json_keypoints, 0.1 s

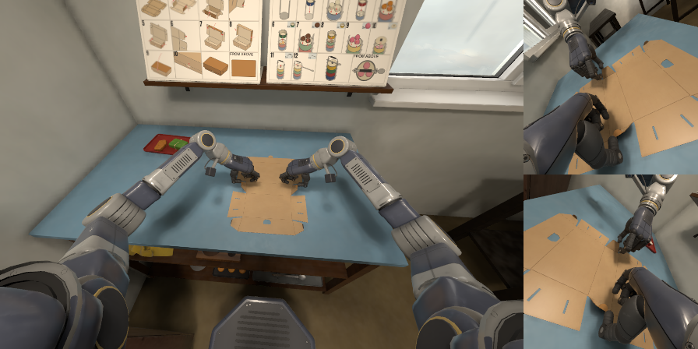R 559 -88 21, 1 7 -100, 14 99 7, 19, tips 16 23 105, 17 72 108, 6 43 74, -10 40 66, -22 39 60. L 558 102 22, 1 -6 -100, -13 99 -7, 19, tips 16 -23 105, 17 -72 108, 6 -43 74, -10 -40 66, -21 -39 59. Base. Head 4 48. Camera 113 6 574, 67 5 -74, 7 -100 0
{"right": {"points": [558.3, -96.3, 140.4, 556.7, -107.8, 19.4, 562.2, -69.1, 22.0], "thumb": [16.1, 23.3, 104.9], "index": [16.7, 71.6, 107.6], "middle": [6.5, 43.3, 74.4], "ring": [-9.7, 40.0, 66.0], "little": [-21.5, 38.9, 59.8]}, "left": {"points": [557.3, 110.2, 141.3, 555.8, 121.7, 20.3, 561.0, 83.2, 22.9], "thumb": [16.3, -23.4, 105.1], "index": [16.7, -71.6, 107.6], "middle": [6.4, -43.2, 73.8], "ring": [-9.8, -39.9, 65.8], "little": [-21.3, -39.0, 59.2]}, "base": [0.0, 0.0, 0.000], "head": [0.071, 0.836]}

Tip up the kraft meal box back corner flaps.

{"right": {"points": [555.5, -109.0, 138.5, 553.8, -119.3, 17.5, 559.1, -82.3, 20.0], "thumb": [17.1, 25.0, 105.0], "index": [16.5, 72.0, 107.4], "middle": [6.4, 43.4, 73.8], "ring": [-9.9, 39.8, 65.5], "little": [-21.4, 39.0, 60.0]}, "left": {"points": [555.4, 123.2, 139.4, 553.7, 133.5, 18.4, 558.7, 96.5, 20.9], "thumb": [16.9, -24.6, 105.4], "index": [16.5, -71.6, 107.6], "middle": [6.4, -43.3, 73.7], "ring": [-9.9, -40.2, 65.7], "little": [-21.4, -39.0, 59.5]}, "base": [-0.1, 0.1, 0.000]}
